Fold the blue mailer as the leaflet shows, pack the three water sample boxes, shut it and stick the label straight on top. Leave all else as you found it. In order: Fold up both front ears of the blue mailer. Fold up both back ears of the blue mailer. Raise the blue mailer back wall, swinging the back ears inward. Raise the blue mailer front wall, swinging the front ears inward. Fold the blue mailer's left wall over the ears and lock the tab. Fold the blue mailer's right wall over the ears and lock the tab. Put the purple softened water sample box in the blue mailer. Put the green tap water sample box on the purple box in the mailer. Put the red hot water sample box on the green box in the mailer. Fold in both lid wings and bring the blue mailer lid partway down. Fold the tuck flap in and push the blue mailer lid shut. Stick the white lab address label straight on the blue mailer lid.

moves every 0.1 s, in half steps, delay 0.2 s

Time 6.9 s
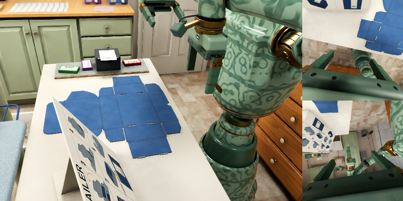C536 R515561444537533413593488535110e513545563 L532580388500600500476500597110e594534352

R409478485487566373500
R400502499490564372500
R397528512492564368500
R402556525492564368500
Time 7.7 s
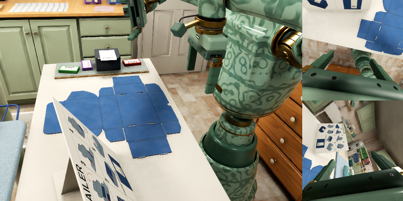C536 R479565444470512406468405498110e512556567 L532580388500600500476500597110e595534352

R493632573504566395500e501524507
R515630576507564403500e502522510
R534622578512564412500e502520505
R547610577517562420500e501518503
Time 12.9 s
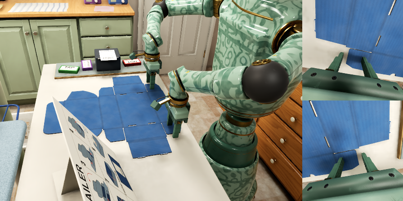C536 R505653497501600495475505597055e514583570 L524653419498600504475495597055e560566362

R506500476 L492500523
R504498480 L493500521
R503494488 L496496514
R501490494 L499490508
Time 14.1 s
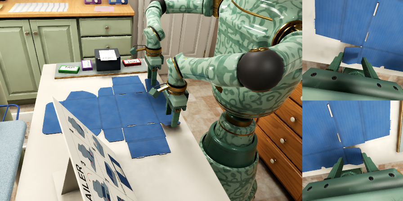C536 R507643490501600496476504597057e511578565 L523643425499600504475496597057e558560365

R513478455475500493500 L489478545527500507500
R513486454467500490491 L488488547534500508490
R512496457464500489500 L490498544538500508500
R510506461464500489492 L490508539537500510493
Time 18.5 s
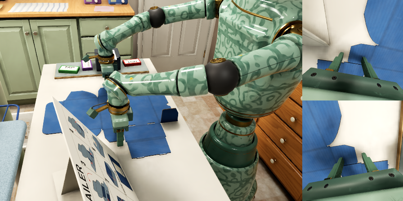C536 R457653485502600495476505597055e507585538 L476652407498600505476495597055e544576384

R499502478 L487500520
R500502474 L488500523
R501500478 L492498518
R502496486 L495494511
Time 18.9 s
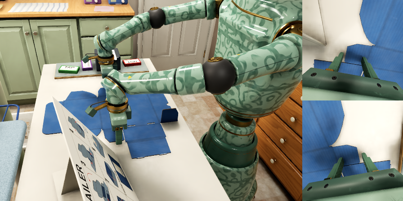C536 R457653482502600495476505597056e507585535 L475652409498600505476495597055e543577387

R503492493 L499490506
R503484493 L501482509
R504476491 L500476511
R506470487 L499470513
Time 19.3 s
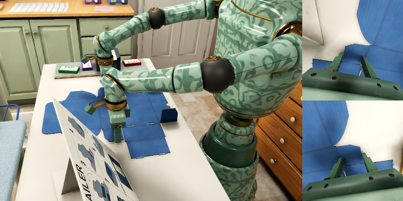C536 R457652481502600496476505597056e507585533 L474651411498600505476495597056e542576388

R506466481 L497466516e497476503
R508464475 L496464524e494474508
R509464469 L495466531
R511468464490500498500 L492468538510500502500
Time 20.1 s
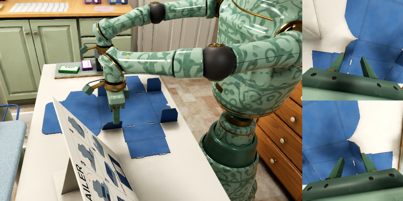C536 R459637471504599486476515596050e506578532 L472636420496599514476485596050e541569389

R511508459465500489492 L492506540536500507493
R508518466466500492500 L492516534534498508500
R507524473470500494496 L494522530529500508496
R506534476481500494500 L494534524518500503500
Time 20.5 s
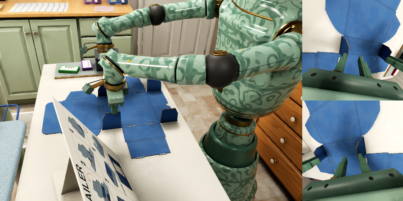C536 R462636462510592462477539589034e507583535 L470635429490592538478460589034e543573385

R506532476 L494532524
R508530482 L498530521
R506530487 L498528514
R505528489 L500528511
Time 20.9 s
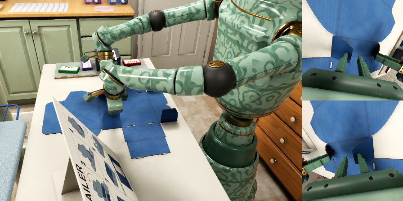C536 R463642458512588454479547586030e508588534 L468641433489588545479453586030e543579387

R504528491500500500497 L499528508500500500497
R502520494 L499522506
R501510498502500501500 L500510504498500499500
R501494503514500502500 L501492498488500497500
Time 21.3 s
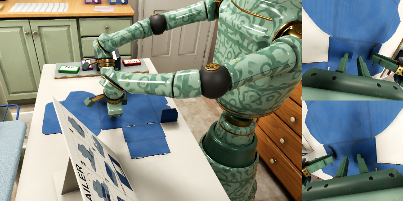C536 R464648455512588454478547585027e509591531 L468647436489588546479453586027e542583390

R499480506527500503500 L502480494475500492500
R496470514532500503500 L504470485469500491500e481452524
R494468524532500503497 L506468476469500491497
R493474532532500503500 L510474467470500489500
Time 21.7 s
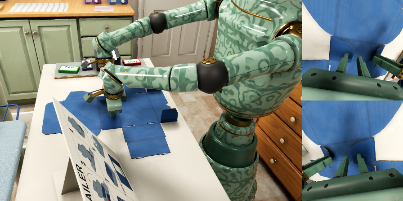C536 R463646456511594466478535591027e509588527 L468645435492594534477465591027e541580393

R491484542533498503490 L511482459470502489500
R490500554533498503500 L514498447469502491500
R490510559531498505500 L516510442471500492500
R493510541519500502500 L512510462481500494500
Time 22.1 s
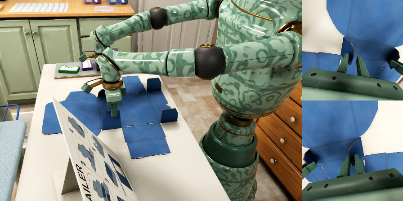C536 R461642466508599493476509597014e508580520 L470641425500600509476491597024e538572398

hold
hold
R501498498500498500486 L502500501
hold
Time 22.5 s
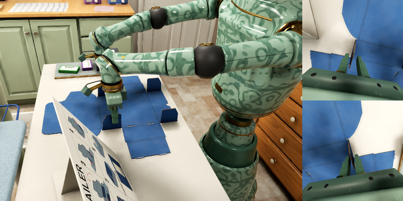C536 R460644471508600501476500597014e508580520 L472642420503600501476500597024e538572398

hold
hold
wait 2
R504498502502502512500 L506498502502500494500
R508496501501502522500 L512496503503500488500
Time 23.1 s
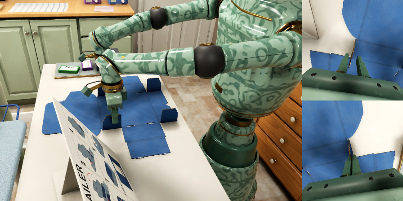C536 R460644471508600501475500597002e508580520 L472642420503600501476500597024e538572398

R513494501501500533500e489488567 L515496504502500490500
R517494501501500544500 L517496505501500492497
R522494499501502553500 L522496505501500492500
R527494498501502557500 L525496507502500490500
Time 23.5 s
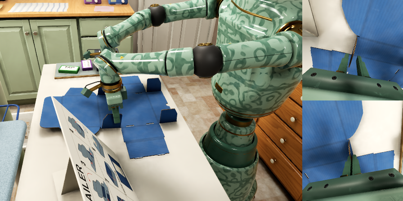C536 R461643471492600503477496597002e506579529 L474642421509600502476500597024e538572400

R526498500499502558500 L525500507504500491500
R526500500495504561500 L524502504504500491496
R525502502493502558500 L524504506502500490500
R523504503490500553500 L521506507502500490500
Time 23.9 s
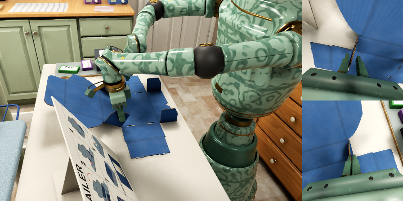C536 R467642472448585503484487598002e506578540 L479642422516599504476500597017e538572397

R518504503489498545500 L517506505501500492500
R514504502492498538500 L512504503501500494483
R508502501497500523500 L508504501
hold
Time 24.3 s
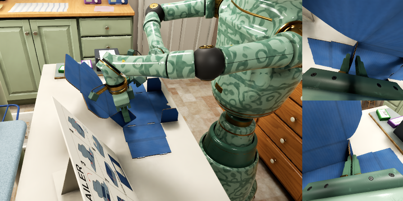C536 R471643472421561498489490599002e507585542 L483643423523597505476500597004e538573398

hold
R501502498500498504532
R501502498499498506500 L504502502501500498500
R500500500499500508500 L504502502501500503500
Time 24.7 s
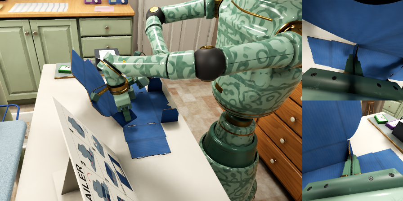C536 R472643472418557498490490599002e507586541 L484643423522597505476500597002e538573397

R502500501498500510500 L504504502499500508500
R508496501497500512494 L506506502496500514500e508484471
R523476501e499498502 L508508501493500525500
R541458505500498500500e497488507 L510512502492500534500
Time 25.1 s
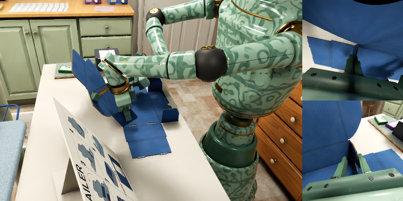C536 R472643472415553497491491599034e508588541 L484643423520598505476500597002e539573395

R564458512501496487500e499488522 L511514500490500537500
R582470522500494476500e502490531 L511516500490500539500
R592486529500492470500e502490536 L510516502491500535500
R596496530500492465497e503490534 L510516502492502529500
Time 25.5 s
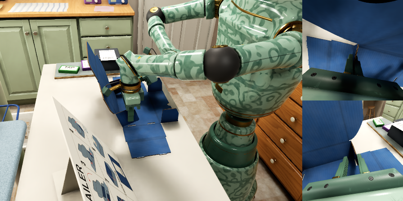C536 R484636474417556494488493599028e508586546 L486645424493600498475500597002e545566382

R599500532501490463500e503488534 L508516501493502521500
R595500532501490463500 L506516502497500512500
R580500528501492468500 L506514502
R557500520501496477500
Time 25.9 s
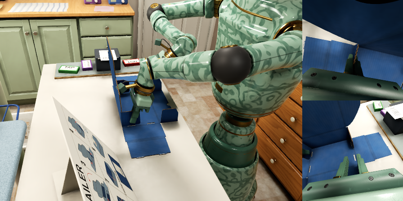C536 R505634481434574488479497598025e509584553 L487647424471595493476500597002e547565378

R528500510501498487500
R510500502
R502500501501500498500
hold
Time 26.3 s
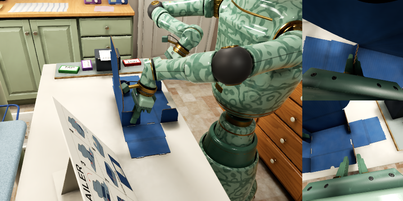C536 R515634485445583486476500597025e509583556 L487647424469595493475500597002e547565378

R498502499
R496516500501500498500
R493530501502500496500
R493536501501500494500
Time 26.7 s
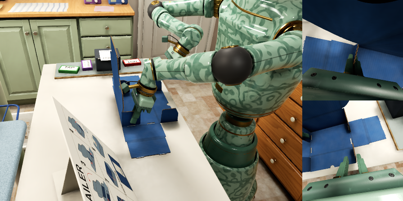C536 R515635485446583486476500597025e509584556 L487647424469595493475500597002e547565378

R494534499500500496495
R497520501501500498500
R500506500
R500500500500500500495
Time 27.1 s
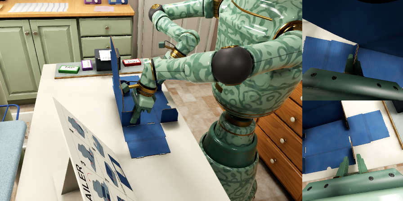C536 R513642485449585487476500597025e511587557 L487647424469595493475500597002e547565378

hold
R500500500500500500495
hold
R500500500500500500497
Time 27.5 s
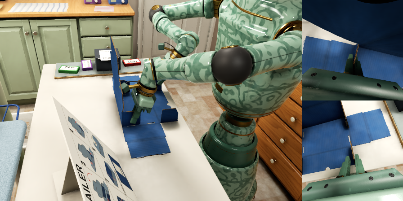C536 R513642485449585487476500597015e511588558 L487647424469595493475500597002e547565378

hold
R500500500500500500497
hold
hold
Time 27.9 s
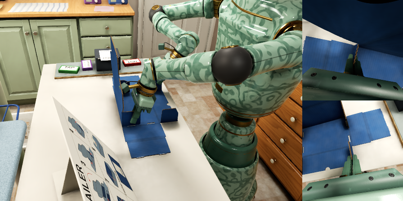C536 R513643485449585487476500597002e511588557 L487647424469595493475500597002e547565378

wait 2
R498498499499500497505
R496496498501500492500
R493494497504500485500
R484490497507500468500
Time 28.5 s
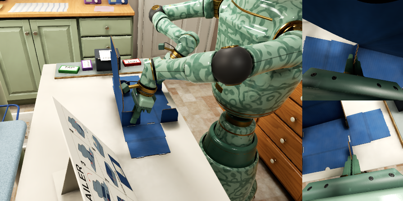C536 R513642485449585487476500597002e511588558 L487647424469595493475500597002e547565378

R474486495511502448500
R464484493515502435500
R457484488516502428500
R452490484511502439500
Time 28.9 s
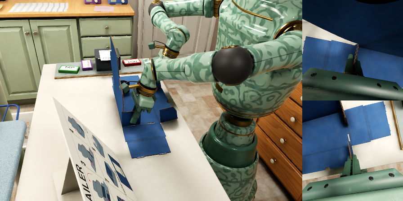C536 R510640484478598496475499597003e509579557 L487647424469595493475500597002e547565378

R448500484505504459500
R444510484502504481500
R446520483499504497505e498522473
R452528484
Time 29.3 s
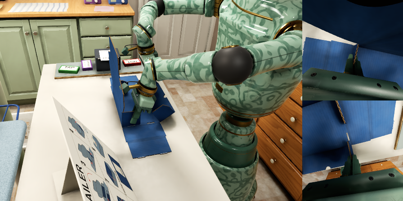C536 R501637482520598506474499597003e507577548 L487648423469595492474500597002e547565378

R462532488
R473528491
R485524494498504504532
R495518496
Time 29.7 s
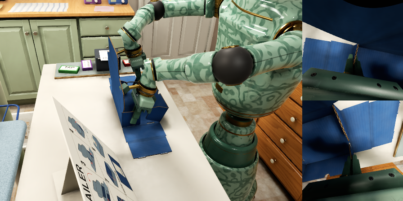C536 R492639480521598506474500597004e506579545 L487647423469595492474500597002e547565378

R500500500498502504509
R501484503
R499470502499498502517
R499454502498482506500
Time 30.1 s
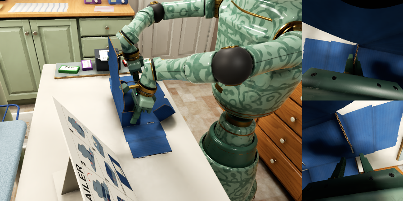C536 R491642479520598505476500597042e507581544 L487647424469595492475500597002e547565378

R501442503495462511511
R503452503496446515500
R503470503495438517509
R503482503494436519500
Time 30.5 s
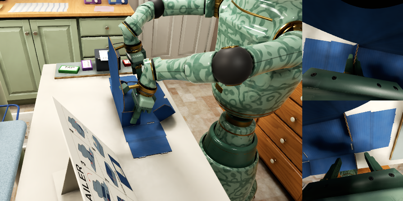C536 R491633480514599505462501593070e506576546 L487647424470595492475500597002e547565378

R505490504496434520509e506520522
R508494506497434518500e507526520
R512496503499434517509e507526520
R515500504502434516500
